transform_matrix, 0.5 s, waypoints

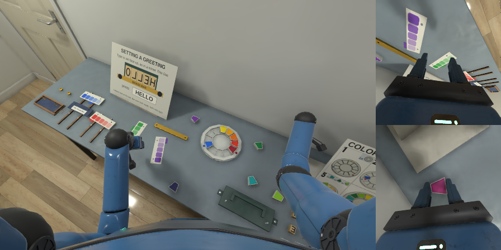R 457 -536 23, -29 -25 -92, -65 76 0, 39. L 468 236 109, 36 2 -93, -11 99 -2, 53. Base. Head 0 57. Camera 101 0 848, 54 0 -84, 0 -100 0
right matrix: -0.700 -0.651 -0.295 0.457 -0.602 0.759 -0.247 -0.536 0.385 0.004 -0.923 0.023; gripper: 0.039
left matrix: -0.925 -0.110 0.362 0.468 -0.111 0.994 0.019 0.236 -0.362 -0.022 -0.932 0.109; gripper: 0.053
base: 0.000 0.000 0.000
head: 0.000 0.995

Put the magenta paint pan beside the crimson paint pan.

right matrix: -0.701 -0.651 -0.291 0.457 -0.602 0.759 -0.248 -0.536 0.383 0.001 -0.924 0.031; gripper: 0.026
left matrix: -0.925 -0.110 0.363 0.468 -0.111 0.994 0.019 0.236 -0.362 -0.023 -0.932 0.109
head: 0.001 0.996
